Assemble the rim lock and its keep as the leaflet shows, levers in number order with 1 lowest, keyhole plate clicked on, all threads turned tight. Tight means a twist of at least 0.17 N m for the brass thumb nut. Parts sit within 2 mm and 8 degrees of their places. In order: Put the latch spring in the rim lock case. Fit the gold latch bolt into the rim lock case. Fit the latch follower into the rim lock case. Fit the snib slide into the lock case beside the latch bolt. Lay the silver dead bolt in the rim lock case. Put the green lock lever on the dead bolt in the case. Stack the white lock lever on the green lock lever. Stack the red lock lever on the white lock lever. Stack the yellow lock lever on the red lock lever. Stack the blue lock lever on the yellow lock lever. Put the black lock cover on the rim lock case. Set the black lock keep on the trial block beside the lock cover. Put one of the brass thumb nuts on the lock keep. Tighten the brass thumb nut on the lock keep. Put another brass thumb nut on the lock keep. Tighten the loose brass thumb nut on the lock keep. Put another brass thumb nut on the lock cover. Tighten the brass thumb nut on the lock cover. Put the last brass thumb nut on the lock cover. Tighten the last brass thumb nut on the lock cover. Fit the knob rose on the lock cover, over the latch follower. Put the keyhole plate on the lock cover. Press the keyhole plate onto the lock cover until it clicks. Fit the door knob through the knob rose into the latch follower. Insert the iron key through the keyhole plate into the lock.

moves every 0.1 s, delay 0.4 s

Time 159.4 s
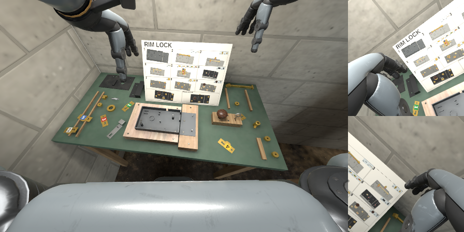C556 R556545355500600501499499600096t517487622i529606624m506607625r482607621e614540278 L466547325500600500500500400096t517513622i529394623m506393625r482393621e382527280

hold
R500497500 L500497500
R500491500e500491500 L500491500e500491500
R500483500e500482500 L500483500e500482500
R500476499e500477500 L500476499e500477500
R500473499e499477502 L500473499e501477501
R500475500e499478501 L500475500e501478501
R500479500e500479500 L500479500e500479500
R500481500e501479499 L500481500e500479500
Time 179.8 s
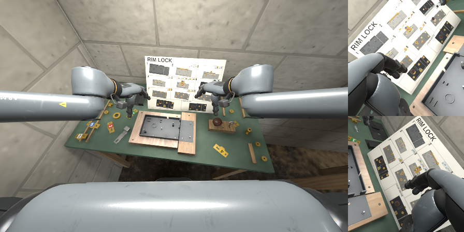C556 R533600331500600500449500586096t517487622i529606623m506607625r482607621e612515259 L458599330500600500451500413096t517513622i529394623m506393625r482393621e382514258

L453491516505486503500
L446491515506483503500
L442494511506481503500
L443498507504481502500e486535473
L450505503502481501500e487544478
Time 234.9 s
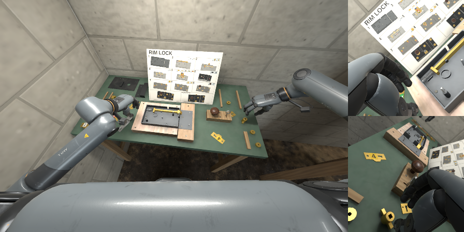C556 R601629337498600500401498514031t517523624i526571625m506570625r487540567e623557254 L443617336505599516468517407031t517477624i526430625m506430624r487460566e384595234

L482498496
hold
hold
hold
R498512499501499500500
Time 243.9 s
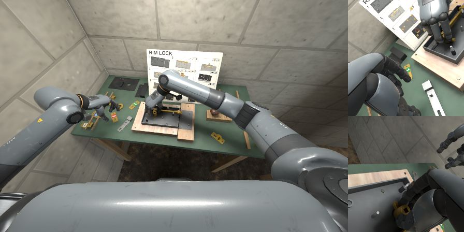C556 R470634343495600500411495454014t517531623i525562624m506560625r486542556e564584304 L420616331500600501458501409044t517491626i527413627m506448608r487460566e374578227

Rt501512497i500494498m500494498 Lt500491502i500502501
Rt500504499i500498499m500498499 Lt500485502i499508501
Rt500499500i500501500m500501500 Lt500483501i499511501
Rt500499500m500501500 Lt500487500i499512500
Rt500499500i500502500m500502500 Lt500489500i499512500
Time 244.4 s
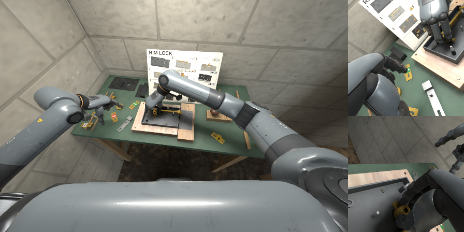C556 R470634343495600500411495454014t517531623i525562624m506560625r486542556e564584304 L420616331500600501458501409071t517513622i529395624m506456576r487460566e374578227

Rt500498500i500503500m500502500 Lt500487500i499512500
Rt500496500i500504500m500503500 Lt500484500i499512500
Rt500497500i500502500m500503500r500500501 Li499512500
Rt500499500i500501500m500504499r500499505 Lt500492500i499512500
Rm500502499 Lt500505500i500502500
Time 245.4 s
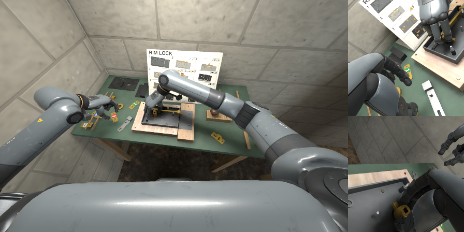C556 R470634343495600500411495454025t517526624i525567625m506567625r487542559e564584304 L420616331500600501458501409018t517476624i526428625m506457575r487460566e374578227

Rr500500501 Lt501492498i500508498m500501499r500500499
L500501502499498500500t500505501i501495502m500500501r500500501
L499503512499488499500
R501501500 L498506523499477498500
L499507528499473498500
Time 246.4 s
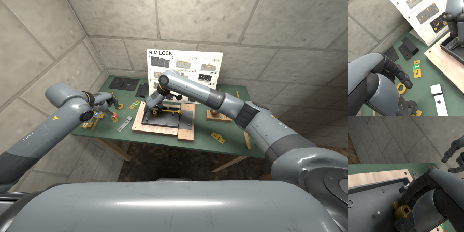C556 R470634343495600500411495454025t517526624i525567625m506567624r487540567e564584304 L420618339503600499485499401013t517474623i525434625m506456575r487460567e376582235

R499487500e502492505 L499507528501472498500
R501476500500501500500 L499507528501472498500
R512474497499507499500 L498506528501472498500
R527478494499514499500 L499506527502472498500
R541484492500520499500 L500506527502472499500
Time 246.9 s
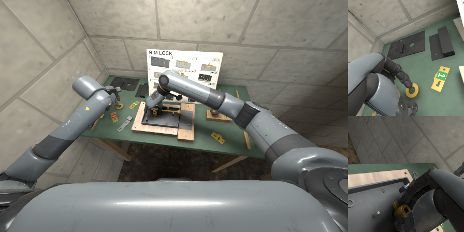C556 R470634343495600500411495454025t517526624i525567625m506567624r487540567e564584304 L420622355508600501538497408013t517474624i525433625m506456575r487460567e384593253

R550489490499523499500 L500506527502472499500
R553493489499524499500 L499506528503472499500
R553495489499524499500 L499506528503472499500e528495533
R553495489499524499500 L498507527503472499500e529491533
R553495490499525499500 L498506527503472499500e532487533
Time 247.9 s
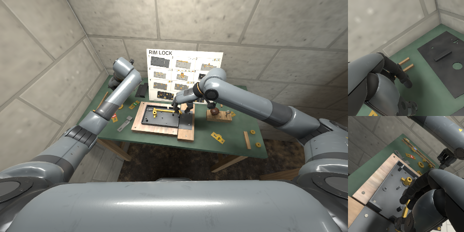C556 R510619335498600501402498519025t517526624i525567625m506567624r487540567e607577279 L419629386508598516599494489013t517474624i525433625m506456575r487460567e415596289

R504499498 L499500499
R500500501
hold
hold
hold
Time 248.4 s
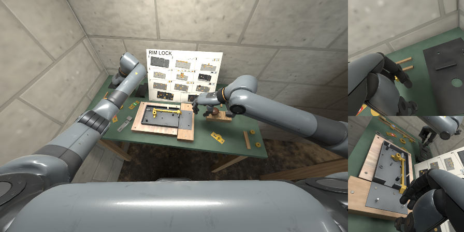C556 R530617330500600500413500549025t517526624i525567625m506567624r487540567e619567261 L418631394503598520599494513013t517474624i525433625m506456575r487460567e425590299

B500500505
B500500519
R499500500 L499500500 B500500536
B500500546
R497500500 L497501499 B500500542
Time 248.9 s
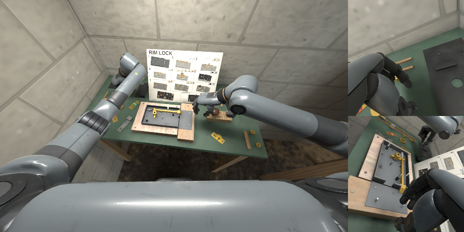C556 R530617331500600500413500549025t517526624i525567625m506567624r487540567e619567261 L418631393503598520599494513013t517474624i525433625m506456575r487460567e425590298

B500500525
L501499500
R504500499 L505498501
hold
hold
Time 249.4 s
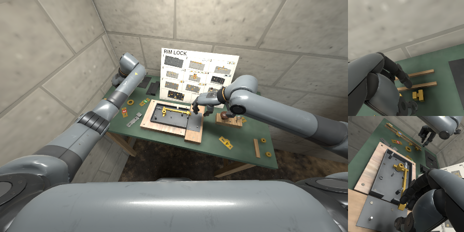C556 R530617330500600500413500549025t517526624i525567625m506567624r487540567e620567261 L418631393503598520599494513013t517474624i525433625m506456575r487460567e425590298

hold
hold
hold
hold
L500510500500502500500
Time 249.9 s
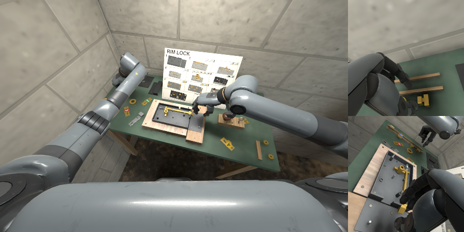C556 R530617330500600500413500549025t517526624i525567625m506567624r487540567e619567261 L418631394503598520599494513013t517474624i525433625m506456575r487460567e424590298

L499522501500503500500
L499526500500502501500
L499524500
L499519500
L500513500
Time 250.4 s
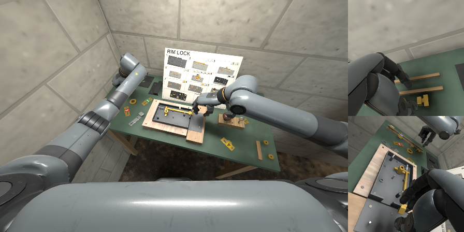C556 R530617330500600500413500549025t517526624i525567625m506567624r487540567e619567261 L418632394504598520599494512013t517474624i525433625m506456575r487460567e425591298

L501507500
L500503499
L500500500
hold
Lt500497500i500503500
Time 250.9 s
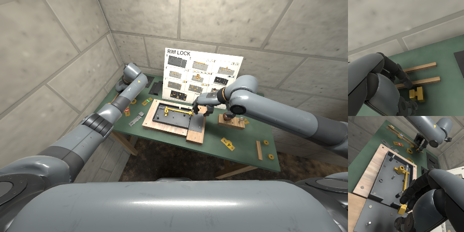C556 R530617330500600500413500549025t517526624i525567625m506567624r487540567e619567261 L418644394503598520599495510013t517474624i525433625m506456575r487460567e427592297

Lt500495500i500505500
Li500505500
Lt500496500i500505500
Lt500496500i500505500
Lt500496500i500506500
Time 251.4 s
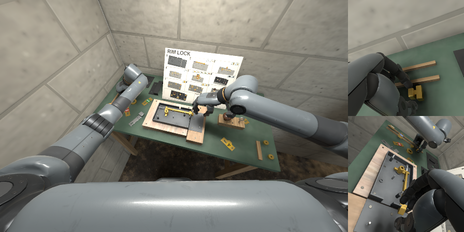C556 R530617330500600500413500549025t517526624i525567625m506567624r487540567e619567261 L418645394503598520599495510012t517474624i525434625m506456575r487460567e428592297

Lt500498499i500504499
Lt500492497i499509496m500500498r500500498
Lt501486495i499514494m500500497r500500497
Lt502484495i499514494m500500497r500500497
Li499514494m500500497r500500497
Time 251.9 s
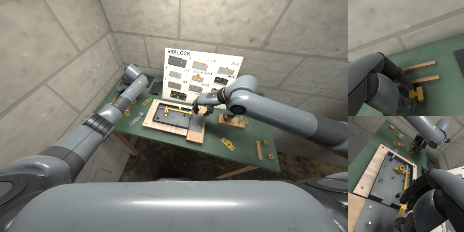C556 R530617330500600500413500549025t517526624i525567625m506567624r487540567e619567261 L418645394503598520599495510004t517468624i525440626m506456575r487460567e428592297

Lt504485496m500500497r500500497
Lm500500497r500500497
Lm500500497r500500497
hold
L500499499t505486495m500500497r500499497
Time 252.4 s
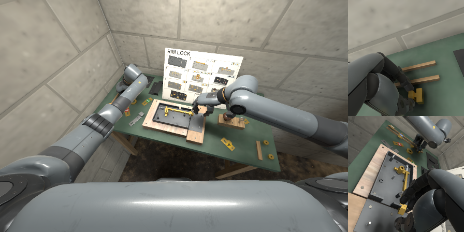C556 R530617330500600500413500549025t517526624i525567625m506567624r487540567e619567261 L418645394503598520599495510002t515467623i524442624m506456571r487460563e428592297

L500495499
L500491500m500500497
L500490500m500499498r500499499
L502491500500502500500
L509488497500511500500
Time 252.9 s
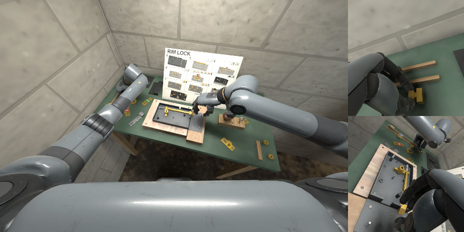C556 R530617330500600500413500549025t517526624i525567625m506567624r487540567e619567261 L418644394503598520599495510002t515467623i525441624m506456566r487459558e428592297

L516485494500520500500
L520486491500525500500e478511482
L523491490500526500500e480510483
L525494490499525499500e484509484
L527496491499525499500e487507486
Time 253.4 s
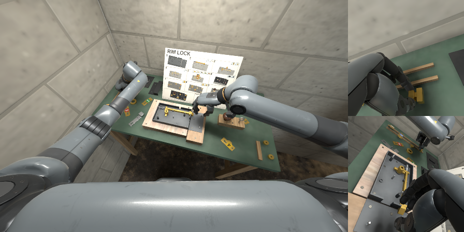C556 R530617330500600500413500549025t517526624i525567625m506567624r487540567e619567261 L421638393505598520600495499002t516467623i525441624m506455564r487458557e425594295

R501500500 L527496492500525500500e487505487
L527496491500525500500e487504488
L526496490500525499500e488502489
L526497490499525499500e489501490
L526497491499525499500t506485496m500500499r500499499e490499493
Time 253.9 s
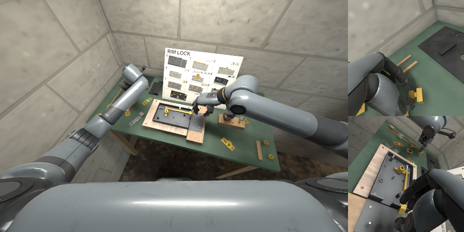C556 R530617330500600500413500549025t517526624i525567625m506567624r487540567e619567261 L435634388514598515588495452002t516467623i525441624m506455564r487458557e415599286

L526497491500525499500
L526496491500525499500
L526496491499525499500
L526496491499525499500
L526496491500525499500
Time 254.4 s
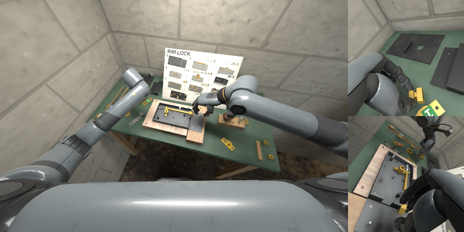C556 R530617330500600500413500549025t517526624i525567625m506567624r487540567e619567261 L449632382519598507556495417003t517467623i525441624m506455563r486457556e409600281

L526496491500525499500
L527496491500525500500t503485495i499515494
L527496491500525500500
L526496491499525499500e498490510
L526496491499525499500e499489512
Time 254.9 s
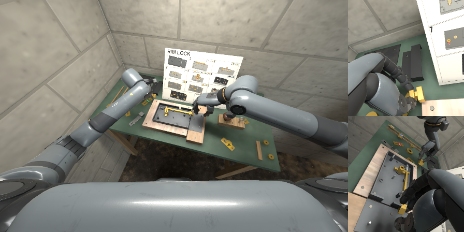C556 R530617330500600500413500549025t517526624i525567625m506567624r487540567e619567261 L464630377521598497511495401003t518467623i525441625m506455563r486457556e405598279

L526496491500525499500
L527496491500525499500
L527495491499525500500
L527495491499525500500
L527496491500525499500
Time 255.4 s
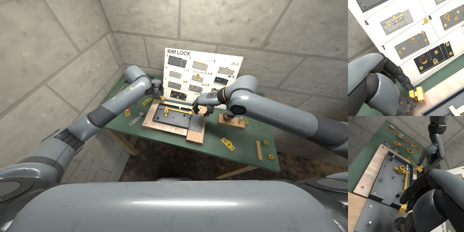C556 R530617330500600500413500549025t517526624i525567625m506567624r487540567e619567261 L478628371517598488464494407003t517467623i525441625m506455563r486457556e405594284

L527497491500525499500
L526496491499525500500
L527497490499525500500
L527500490500525500500
L525505491500525499500
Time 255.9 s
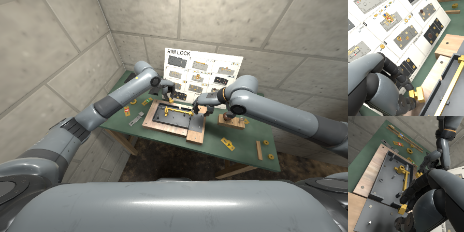C556 R530617330500600500413500549025t517526624i525567625m506567624r487540567e619567261 L493626366510598481425495434003t517467623i525441625m506455563r486457556e410589292

L521509493500523499500
L512509496500514500500
R499500500 L503506499
hold
hold
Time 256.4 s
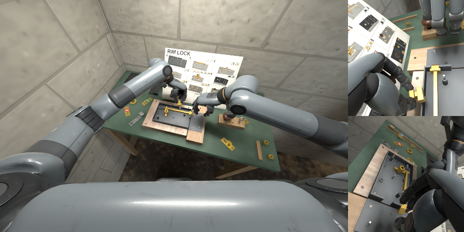C556 R530617330500600500413500549025t517526624i525567625m506567624r487540567e619567261 L507627360500598479403495476003t517467623i525441625m506455563r486457556e422585301

hold
hold
hold
hold
R500499500 L500500499499504498500
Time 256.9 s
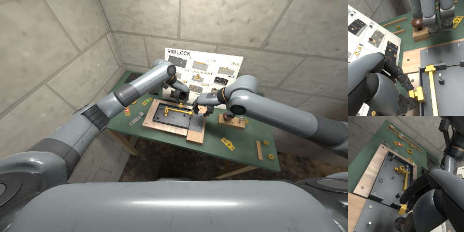C556 R530617330500600500413500549025t517526624i525567625m506567624r487540567e619567261 L509629360498598479401494484003t517467623i525441625m506455563r486457556e427584302

L499500498499508497500
L499499498499509497500
L499499498499508497500
L500499499500505498500t502485495
R500500499
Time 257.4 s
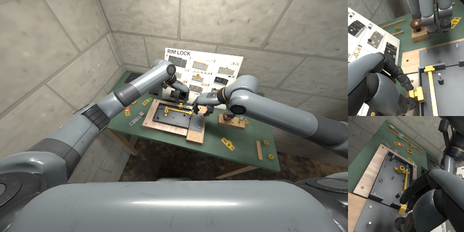C556 R530617330500600500413500549025t517526624i525567625m506567624r487540567e619567261 L509629360499598478401496488003t517467623i525441625m506455563r486457556e427584302

hold
hold
L499500500499497500500
L498500499499494500500
hold
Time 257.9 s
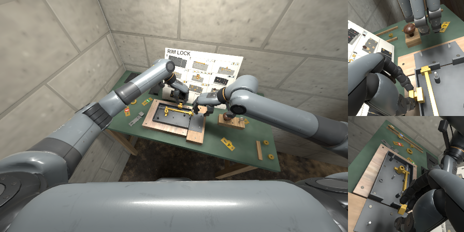C556 R530617330500600500413500549025t517526624i525567625m506567624r487540567e619567261 L509629359500597478400499497002t516467623i525441624m506455563r486457556e428584303

hold
hold
hold
L501500500500499501500
L500501500501499502500
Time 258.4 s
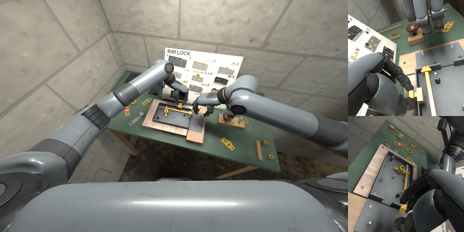C556 R530617330500600500413500549025t517526624i525567625m506567624r487540567e619567261 L508629359501597477400499492002t516467623i525441625m506455563r486457556e427585302

L500502500501499502500t505485495
L500503500
L500504500
L500505500
L500505500
L500505500
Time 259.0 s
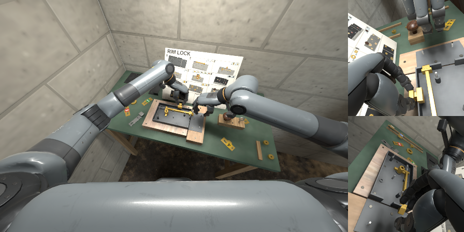C556 R530617330500600500413500549025t517526624i525567625m506567624r487540567e619567261 L508630359499597478400497491002t516467623i525441625m506455563r486457556e427585302

L500505500
L500505500
L500505500
L500505499
L500504499
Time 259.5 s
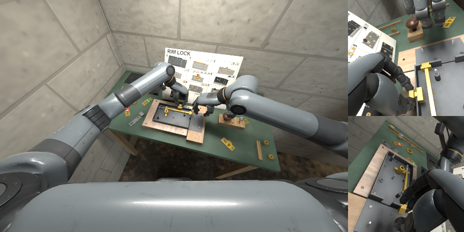C556 R530617330500600500413500549025t517526624i525567625m506567624r487540567e619567261 L508632359499597478400497491003t517467623i525441625m506455563r486457556e427585302

hold
L500500500
hold
hold
hold
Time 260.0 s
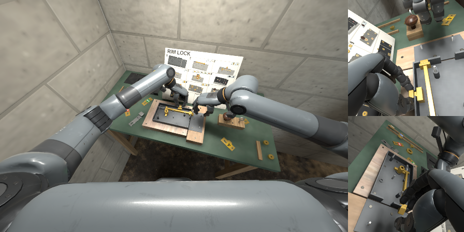C556 R530617330500600500413500549025t517526624i525567625m506567624r487540567e619567261 L508635359499597478400497491002t517467623i525441625m506455563r486457556e428586301

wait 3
Rt500497501i500505502m500497499
Rt500486502i502517503m500486488
Rt500473501i503529501m500477470
Rt500467497i503530497m500483463
Rt500475496i502520496m500493470
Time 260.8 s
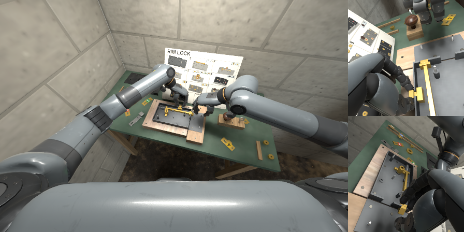C556 R530617330500600500413500549025t517526624i525567625m506567624r487540567e619567261 L508635359499597478400497491002t517467623i525441625m506455563r486457556e428586302

Rm500498484
Rm500498493
Rm500500495
Rt500502500i499494501m500501496 Lt504488496i499512496
Rt500507502i499488501 Lt502495499i500504499
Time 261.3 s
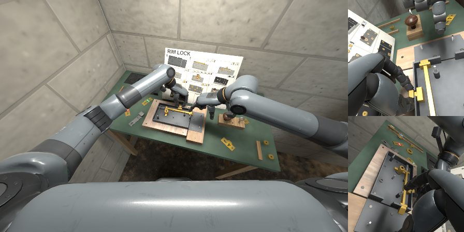C556 R530617330500600500413500549068t517490623i529603624m506544582r487540567e619567261 L508635359499597478400497491002t517467623i525441625m506455563r486457556e428586302

Rt500512502i498485501 Lt500501500i500499500
Rt500515501i499488500 Lt500501500
Rt500512500i499488500 Lt500502500i500499500
Rt500509500i499489500 Lt500502500i500498500
Rt500511500i499490500 Lt500504500i500496500
